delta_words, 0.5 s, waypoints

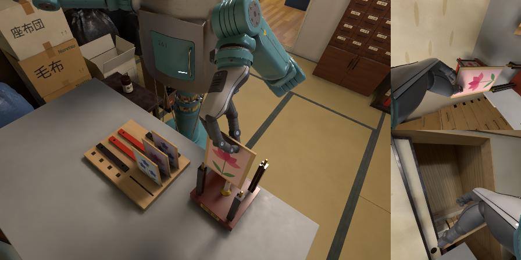R -507 210 622, -14 45 -88, -93 -36 -4, 96, tips 15 -12 123, 21 106 124, 4 106 125. L 83 338 251, 43 81 -39, 67 0 74, 0, tips 15 -41 125, 24 -55 125, 7 -54 126. Base. Camera 690, 2 77 64, 100 -3 0

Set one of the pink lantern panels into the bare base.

R right 0 L down 120 tipaway 0t501484494i498508497m499510495
